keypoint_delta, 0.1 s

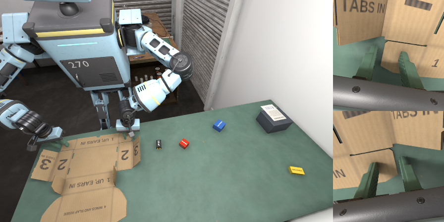R -555 686 400, 12 99 2, -98 12 -15, 35. L -211 686 450, -12 99 -3, -98 -13 -14, 35. Base. Camera 701, -1 73 68, 100 1 0

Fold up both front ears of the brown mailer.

R501501500499500500499501500 L500503500496499500505500501 B500500500
